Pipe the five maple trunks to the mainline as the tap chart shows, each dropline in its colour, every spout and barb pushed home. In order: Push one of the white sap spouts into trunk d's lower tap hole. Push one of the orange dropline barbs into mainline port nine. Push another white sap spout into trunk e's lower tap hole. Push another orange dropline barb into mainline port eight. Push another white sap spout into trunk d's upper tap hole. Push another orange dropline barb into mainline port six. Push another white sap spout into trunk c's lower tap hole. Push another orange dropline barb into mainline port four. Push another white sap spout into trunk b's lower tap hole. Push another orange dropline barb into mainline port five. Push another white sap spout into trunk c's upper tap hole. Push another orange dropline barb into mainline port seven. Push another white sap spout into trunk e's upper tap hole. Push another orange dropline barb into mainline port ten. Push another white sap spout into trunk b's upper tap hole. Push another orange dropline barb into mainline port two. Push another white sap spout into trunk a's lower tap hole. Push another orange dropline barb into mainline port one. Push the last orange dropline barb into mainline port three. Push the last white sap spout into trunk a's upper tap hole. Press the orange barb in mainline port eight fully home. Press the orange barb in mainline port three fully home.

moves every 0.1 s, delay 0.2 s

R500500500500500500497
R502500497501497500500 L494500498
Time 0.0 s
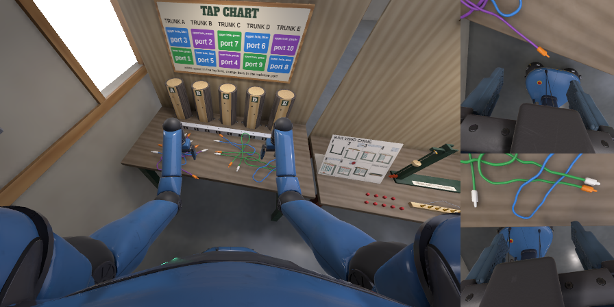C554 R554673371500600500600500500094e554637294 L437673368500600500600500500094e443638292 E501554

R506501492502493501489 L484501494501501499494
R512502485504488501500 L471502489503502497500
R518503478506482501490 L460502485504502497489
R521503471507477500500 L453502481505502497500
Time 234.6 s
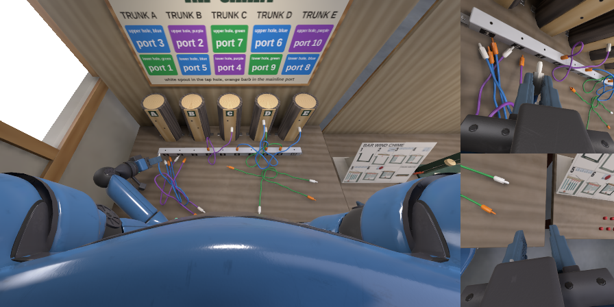C562 R638662280521584550591464522036e555650245 L412668329540565565585448499015e448650242 E500562

L518449487516515498500
L514448489515513498500
L511447491514511498500
L508446493513509497500
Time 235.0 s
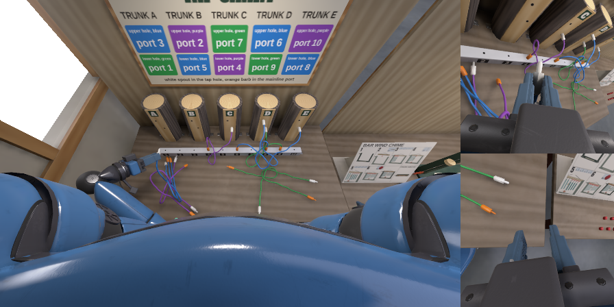C562 R638662280521584550591465522036e555650246 L421645323556547568581452466014e448650242 E500562

L505445495512508496500
L503445496510508495500
L502445496508508496500
L501446497507509497500
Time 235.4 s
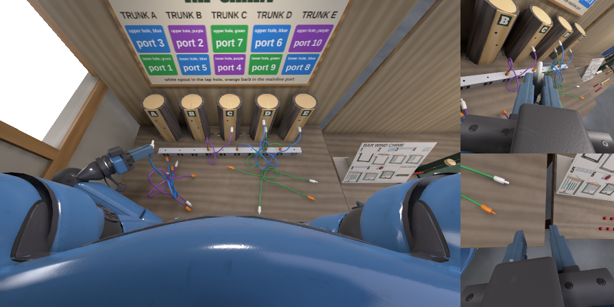C562 R638662280521584550591465522036e555650245 L425622320567532567573459446015e441650247 E500562

L501450497506509497500
L501455497505508497500
L501466498504505498500
L501477498504503498500
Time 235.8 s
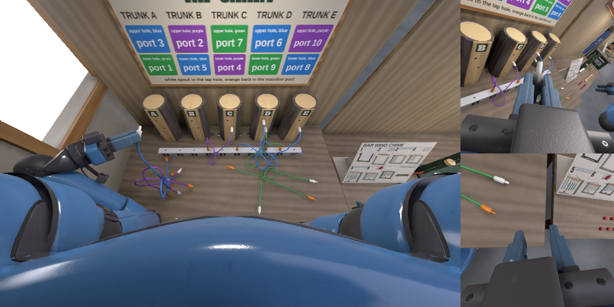C562 R638662280521584550591464522036e555650245 L426599318577522560564463433015e425647256 E500562

L501489499
hold
L501499500
hold
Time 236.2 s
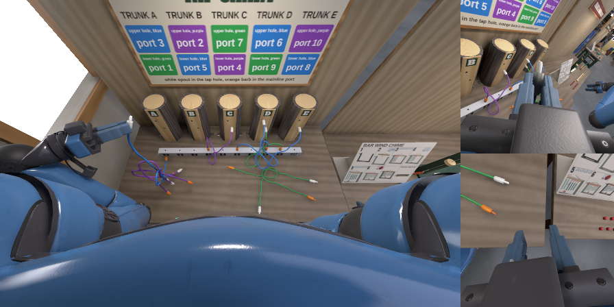C562 R638662280521584550591464522036e555650245 L426588317580517557559465427015e417644261 E500562

hold
hold
hold
hold
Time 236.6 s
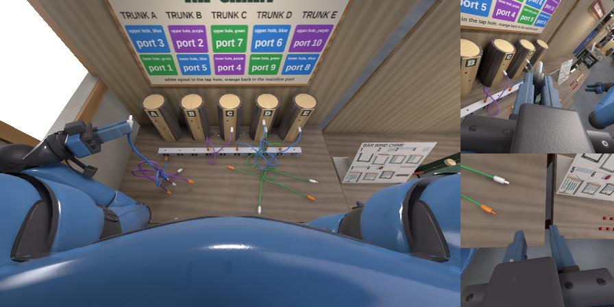C562 R638662280521584550591464522036e555650245 L426588317580517557559465427015e417644261 E500562

hold
hold
hold
hold
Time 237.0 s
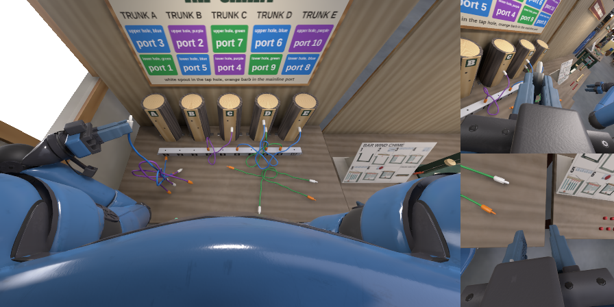C562 R638662280521584550591464522036e555650245 L426588317580517557559465427015e418644261 E500562

hold
hold
hold
hold
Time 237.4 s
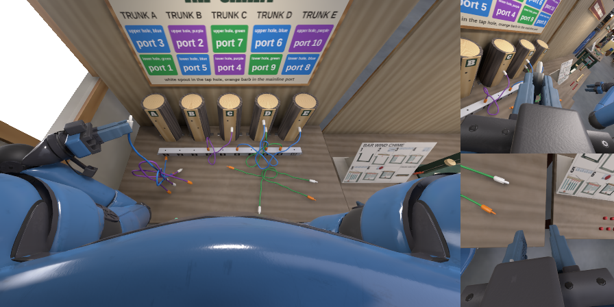C562 R638662280521584550591464522036e555650245 L426588317580517557559465427015e418644261 E500562

hold
hold
hold
hold
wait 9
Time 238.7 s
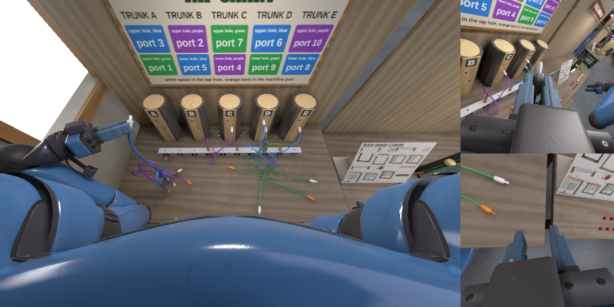C562 R638662280521584550591465522036e555650245 L426588317580517557559465427015e418644261 E500562

hold
hold
hold
hold
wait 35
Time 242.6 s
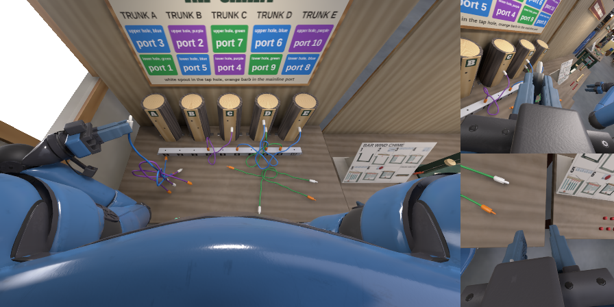C562 R638662280521584550591465522036e555650245 L426588317580517557559465427015e418644261 E500562

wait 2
L500487499500500501500
L500478499501500502500
L500494500501499502500
L500511500501499501500
L501493500502499501500
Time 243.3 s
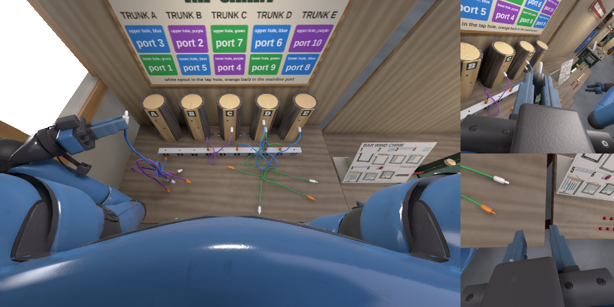C562 R638662280521584550591464522036e555650245 L426583317580519557560467427015e413642263 E500562

L501470499502499502500
L501485499501500502500
L500508500501500501500
L500494500501499501500
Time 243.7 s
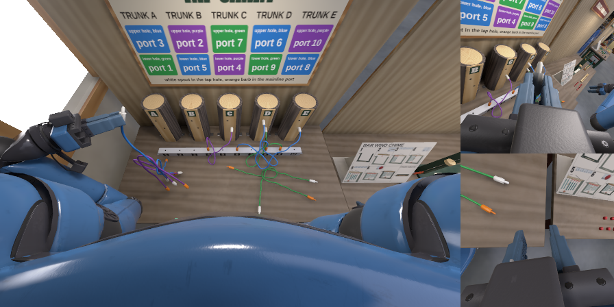C562 R638662280521584550591465522036e555650246 L426578317578519559562470427014e410640265 E500562

L501470500501499502500
L501485500501499503500
L501508500502500502500
L501493499502500501500
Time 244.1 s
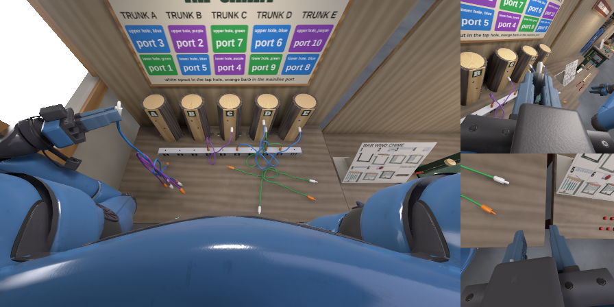C562 R638662280521584550591464522036e555650245 L426574317577521560563473428014e406637267 E500562

L501470499501499501500
L500484499501499502500
L500507500
L500493500501500501500
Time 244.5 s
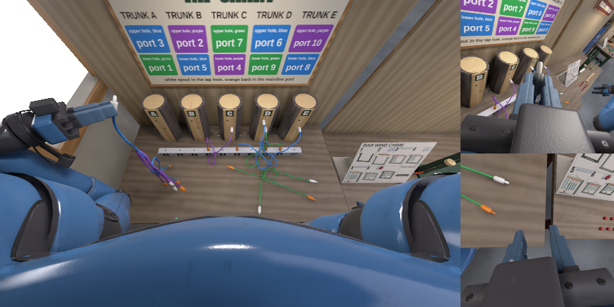C562 R638662280521584550591465522036e555650245 L427570317576521561565475428015e402634270 E500562

L501470500502499502500
L501485499502499502500
L500508499501499501500
L500493500501499501500
